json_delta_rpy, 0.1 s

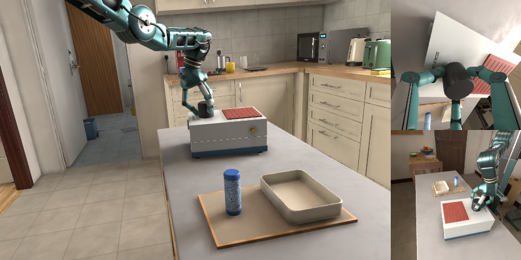R 626 59 954, 20 -21 -96, 64 -71 29, 49, tips 0 -33 151, 29 17 152, -29 17 152. Base. Camera -52 -644 1178, 63 72 -29, 73 -68 -8

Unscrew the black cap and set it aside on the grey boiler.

{"arm": {"rotation": {"roll": -0.1, "pitch": 0.0, "yaw": 12.2}, "grip": 0.23}}
